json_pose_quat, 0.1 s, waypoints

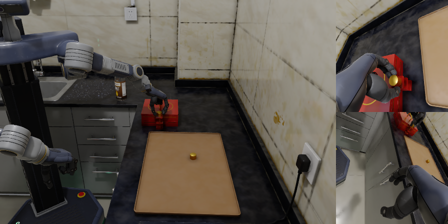R 510 -30 90, -1 0 -100, -34 94 0, 63, tips 15 8 124, 24 85 125, 7 85 125, -10 40 66, -21 39 60. L 313 508 87, 1 -1 -100, -20 -98 1, 27, tips 15 -26 124, 24 -68 125, 7 -68 125, -10 -40 63, -21 -39 58. Base. Camera 1284 -181 684, -71 54 -45, 61 79 0
{"right": {"position": [0.510, -0.030, 0.090], "rotation": [0.002, 0.171, -0.985, -0.001], "gripper": 0.063, "thumb": [0.015, 0.008, 0.124], "index": [0.024, 0.085, 0.125], "middle": [0.007, 0.085, 0.125], "ring": [-0.010, 0.040, 0.066], "little": [-0.021, 0.039, 0.060]}, "left": {"position": [0.313, 0.508, 0.087], "rotation": [0.005, 0.995, -0.102, 0.005], "gripper": 0.027, "thumb": [0.015, -0.026, 0.124], "index": [0.024, -0.068, 0.125], "middle": [0.007, -0.068, 0.125], "ring": [-0.010, -0.040, 0.063], "little": [-0.021, -0.039, 0.058]}, "base": [0.000, 0.000, 0.000]}

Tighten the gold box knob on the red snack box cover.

{"right": {"position": [0.510, -0.030, 0.091], "rotation": [-0.002, 0.171, -0.985, 0.000], "little": [-0.021, 0.039, 0.059]}, "left": {"position": [0.315, 0.508, 0.087], "rotation": [0.000, 0.998, 0.060, 0.002], "index": [0.024, -0.069, 0.126], "middle": [0.006, -0.068, 0.125], "ring": [-0.010, -0.040, 0.065], "little": [-0.021, -0.039, 0.060]}}
